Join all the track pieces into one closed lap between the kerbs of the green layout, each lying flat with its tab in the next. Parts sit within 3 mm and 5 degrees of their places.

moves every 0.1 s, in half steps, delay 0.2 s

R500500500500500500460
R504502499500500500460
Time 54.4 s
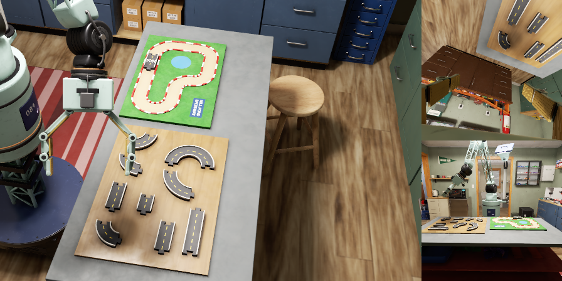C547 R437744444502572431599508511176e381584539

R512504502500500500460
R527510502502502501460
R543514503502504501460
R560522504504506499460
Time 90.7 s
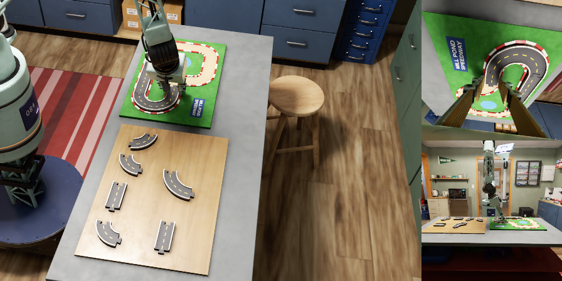C547 R480800593506588548401500513043e436614559

hold
hold
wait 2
R500492500
R500482500
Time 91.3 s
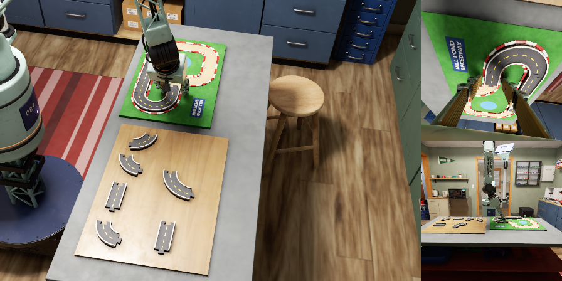C547 R480801593506588548401500513066e437615559

R498466493500502500500
R495454484500506500500
R486448460502514501500
R476454436502522501500
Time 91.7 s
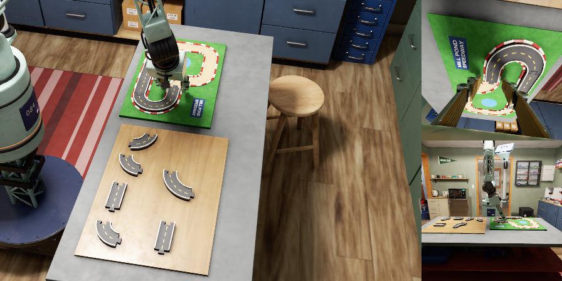C547 R480796592507588548401500514066e434612559

R472462416500530500500
R469470408500534500500
R468480404500534500500
R467486401499534502500
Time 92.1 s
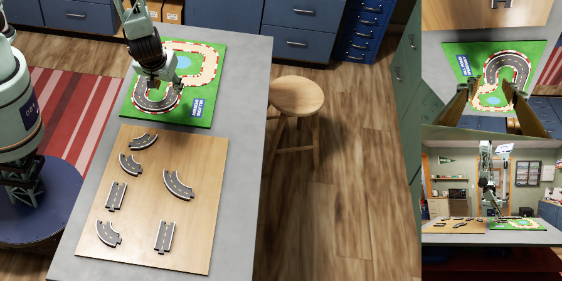C547 R475786578516587546405500532066e422603552

R466494403497534501500
R465498400497536503500
R467506399496536505500
R468512404496534505500
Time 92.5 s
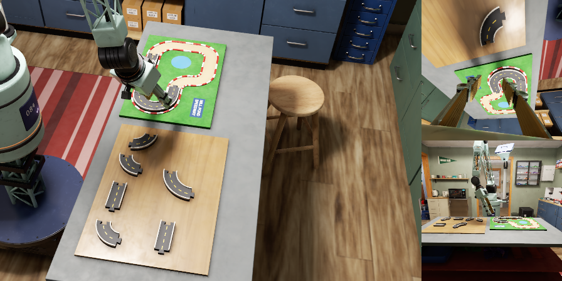C547 R468783557528587541416501555066e411599540

R469522408494532504500
R472532417494528504500
R481542441495520503500
R489546463495512503500
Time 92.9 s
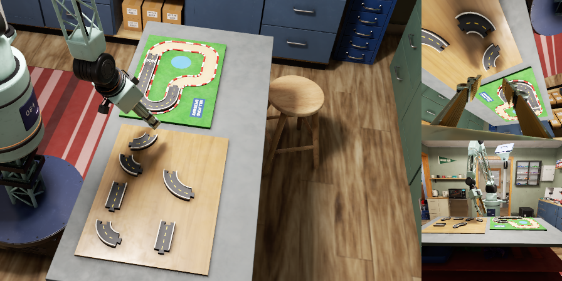C547 R461786538535588533432499573066e404598529

R495538484495506503500
R499526497
R499514502
hold
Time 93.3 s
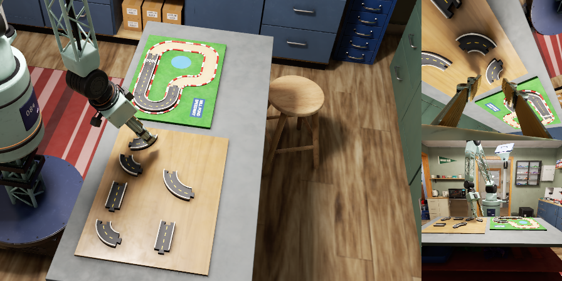C547 R459794531536589529438500578066e407604520

R500502500500500500500
hold
hold
hold
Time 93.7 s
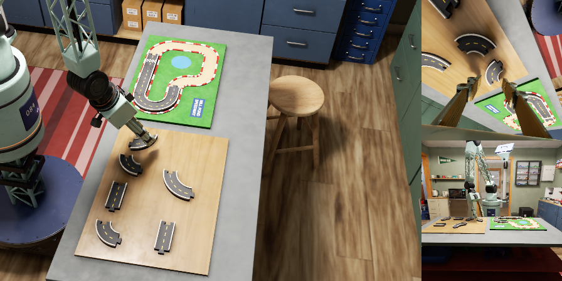C547 R458796531536589529438500578066e409605520

R500508500
R501518498
R500524500
R500522500500500500472
R500516500
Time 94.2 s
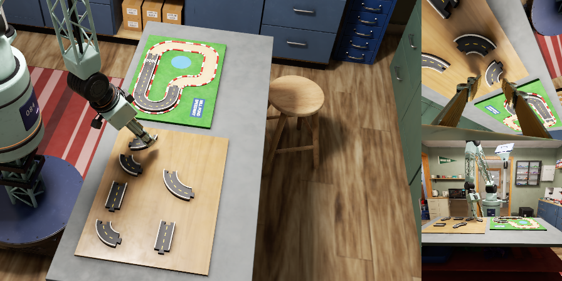C547 R459798531536589529438500578066e410606519

R500510500
R500504500
hold
hold
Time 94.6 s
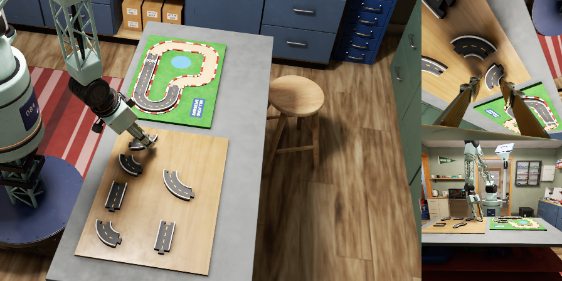C547 R459801531536589529438500578048e413609517

hold
hold
R500490500498500499490
R502480501
R501468509500492500500
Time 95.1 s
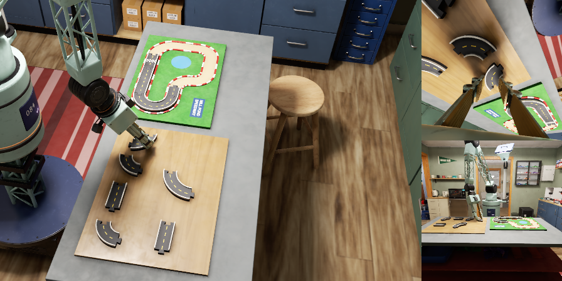C547 R459801531536589529438500578044e413610517

R505466516500484500500
R509470524502474501500
R511476531502466501500
R512482533502462501500
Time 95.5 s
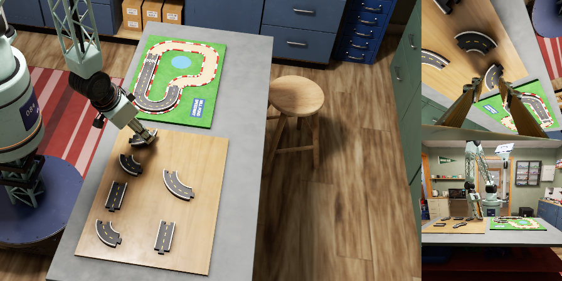C547 R459795532535589530434501575044e409605521

R512484535500462500500
R512486535500462500500
R512488535502462501500
R512490535503462499500
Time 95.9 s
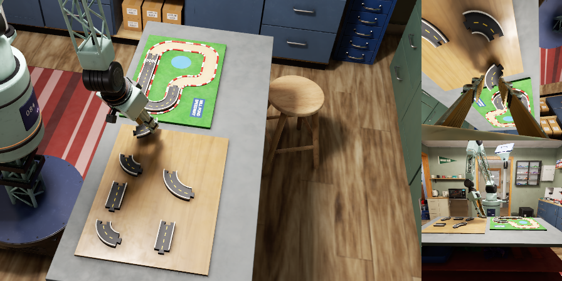C547 R461791539525589538417500555044e410603526

R512490535503462499500
R512490535503462499500
R512492535500462500500
R512494535500462500500
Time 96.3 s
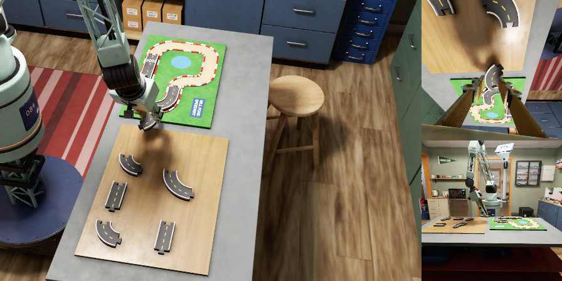C547 R464789547514589543404500530044e414604531

R514494536502462501500
R514494536502462501500
R512494535502462501500
R512494535501462498500
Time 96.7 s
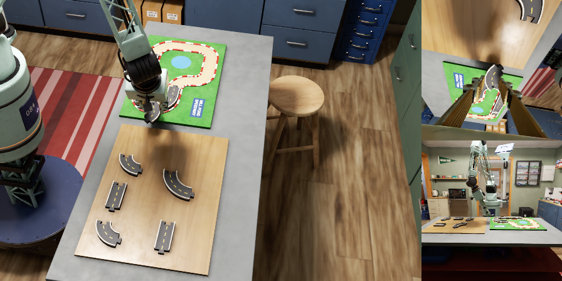C547 R466787554501589545400500502044e419605537

R512496535501462498500
R511496537502462501500
R514496536502464501500
R512496535500462500500
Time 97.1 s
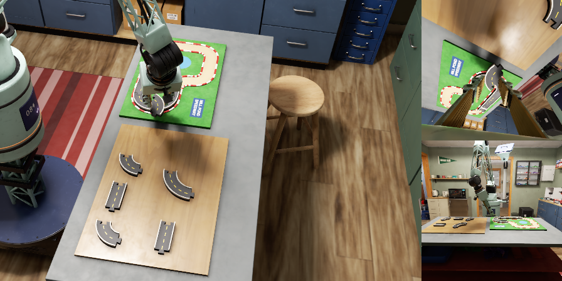C547 R469786562488589544404500473044e425608544

R512496535500462500500
R512498535500462500500
R512498533502462501500
R512498535503462499500
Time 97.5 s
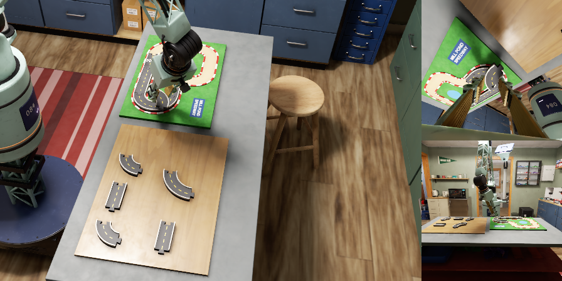C547 R472785569476589538415499447044e430610552

R512498535501462498500
R512500535500462500500
R514500536500464500500
R514500536500464500500
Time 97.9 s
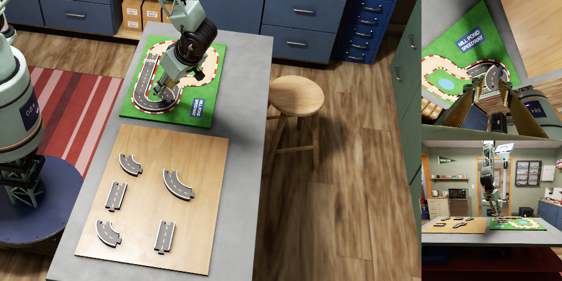C547 R474785576466589531433500426044e435613561

R512500535500462500500
R512500535500462500500
R512500535500462500500
R512500535500462500500
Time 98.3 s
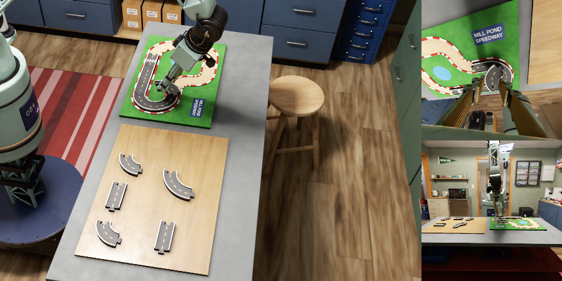C547 R477785584459589520456500410044e439616572

R512502533500462500500
R512504533500462500500
R512504535500462500500
R512504535500462500500
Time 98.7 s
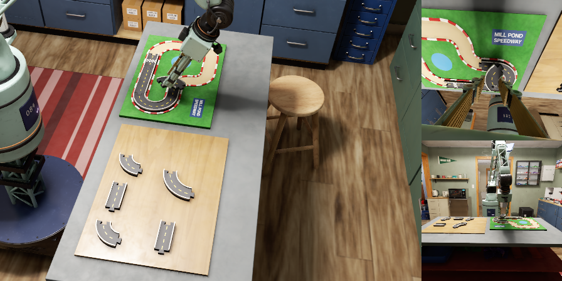C547 R479785591455589507483499401044e442619583

R514504536500462500500
R514504536500462500500
R512506535501462498500
R512508533501462498500
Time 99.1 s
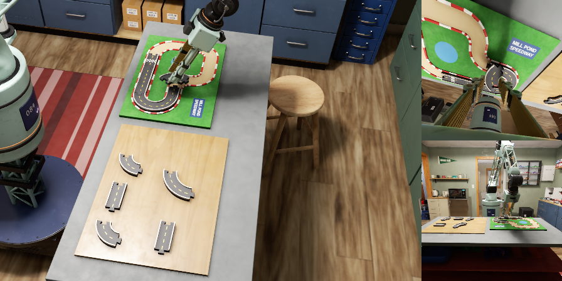C547 R482785598454589494512499401044e444622594

R512510533500462500500
R514514536500462500500
R512518533500464500500
R510524526501472498500
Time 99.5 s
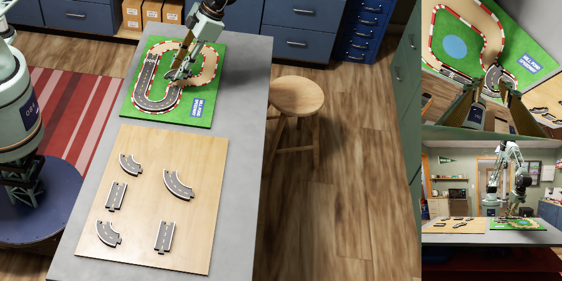C547 R485787606457589482539500408044e444624604

R507530519501480498500
R503530509501488498500
R501526503
R500516500
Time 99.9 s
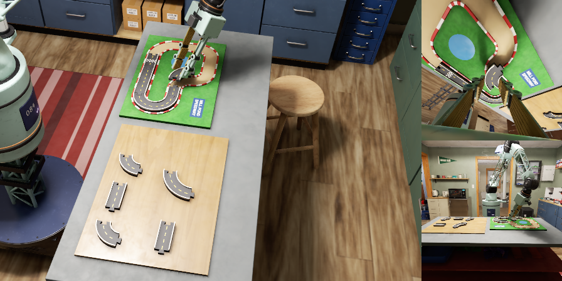C547 R487792611462588473558500418044e445628613

R500510500
R500504500
R500504500
hold
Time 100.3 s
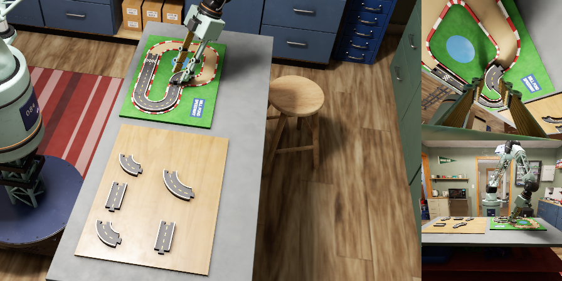C547 R487796612463589472559499420044e447630614

hold
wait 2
R499502496
R498502493
R498504493
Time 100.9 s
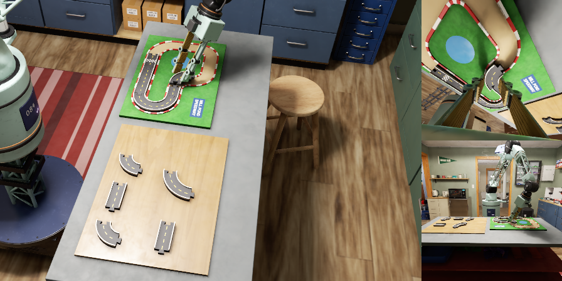C547 R487797612463589472559499420044e447630614

R499504497
R500508500
R500510500
R500510500
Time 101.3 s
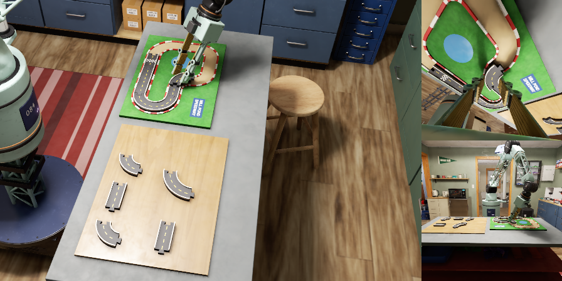C547 R487797611463589472559500420044e447630614

R500510500
R502508501
R502506501500500500522
R500502500
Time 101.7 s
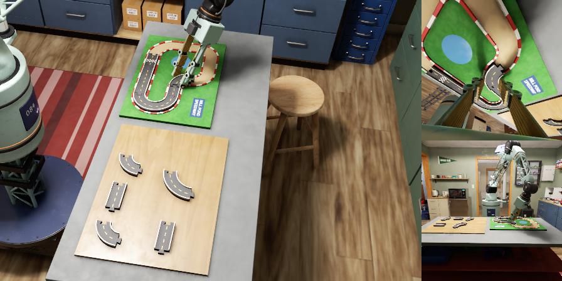C547 R487800611463589472559500420044e448632614

hold
hold
hold
hold
